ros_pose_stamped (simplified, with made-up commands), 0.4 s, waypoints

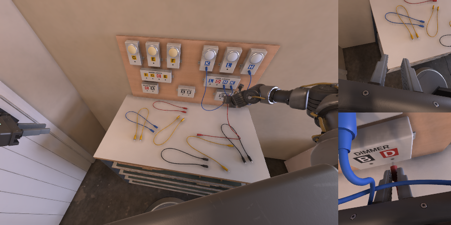R 642 -549 121, 61 -24 -76, -37 -93 0, 11. L 488 390 337, 44 -50 -74, -75 -67 0, 25. Base. Head -13 50. Camera 125 -17 747, 63 -14 -77, -22 -98 0
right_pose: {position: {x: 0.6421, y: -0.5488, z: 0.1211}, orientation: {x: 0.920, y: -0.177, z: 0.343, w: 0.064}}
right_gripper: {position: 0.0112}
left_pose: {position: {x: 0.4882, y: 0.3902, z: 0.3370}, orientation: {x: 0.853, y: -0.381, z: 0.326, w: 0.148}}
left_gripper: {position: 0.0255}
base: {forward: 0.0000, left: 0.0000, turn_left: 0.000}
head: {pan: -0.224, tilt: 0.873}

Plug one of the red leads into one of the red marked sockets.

right_pose: {position: {x: 0.6529, y: -0.5535, z: 0.1216}, orientation: {x: 0.921, y: -0.177, z: 0.342, w: 0.064}}
right_gripper: {position: 0.0004}
left_pose: {position: {x: 0.4884, y: 0.3904, z: 0.3369}, orientation: {x: 0.853, y: -0.381, z: 0.326, w: 0.148}}
